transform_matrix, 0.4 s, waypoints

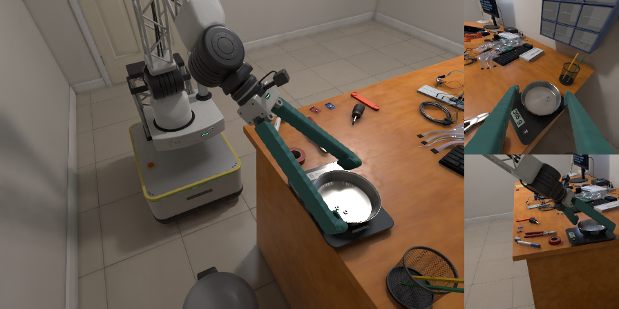R 941 245 67, 56 49 -67, 66 -75 0, 170. Camera 1208 -109 589, -67 23 -71, 39 92 -7
matrix: 0.507 0.657 0.558 0.941 0.442 -0.754 0.485 0.245 0.740 0.001 -0.673 0.067; gripper: 0.170

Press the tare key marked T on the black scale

matrix: 0.503 0.646 0.574 0.927 0.429 -0.763 0.483 0.236 0.750 0.003 -0.661 0.109; gripper: 0.130
